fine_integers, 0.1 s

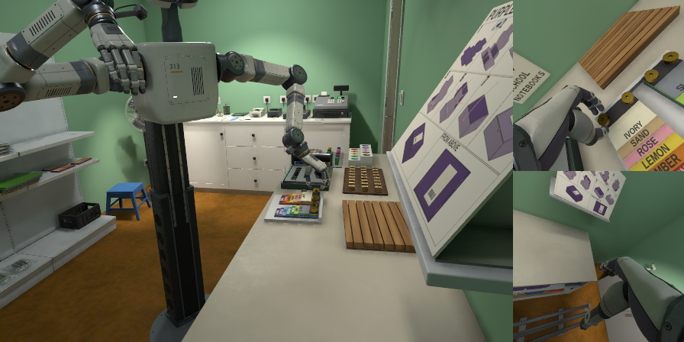R 456 -326 524, 0 0 -100, 100 0 0, 96, tips 15 -12 123, 21 106 124, 4 106 125, -13 107 122, -28 104 102. L 346 428 65, 0 -1 -100, -89 -45 1, 29, tips 15 -24 124, 24 -69 125, 6 -69 125, -10 -40 66, -21 -40 59. Base. Camera 1233 -605 559, -74 60 -29, 64 77 -5
45608,-32584,52409,22216,22208,4,9600,1496,-1203,12307,2111,10564,12424,396,10632,12533,-1253,10668,12163,-2813,10436,10223,34631,42842,6513,26630,-16423,109,2947,1516,-2449,12430,2389,-6904,12517,617,-6890,12496,-999,-4002,6595,-2126,-3953,5936,0,0,0

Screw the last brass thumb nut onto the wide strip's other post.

45638,-32575,52397,22219,22210,13,9600,1492,-1200,12307,2112,10562,12425,393,10631,12533,-1256,10666,12164,-2814,10434,10224,34629,42759,6413,30070,-9000,102,2924,1501,-2447,12430,2388,-6909,12515,617,-6865,12494,-1006,-3996,6558,-2090,-3965,5877,9,-15,-1
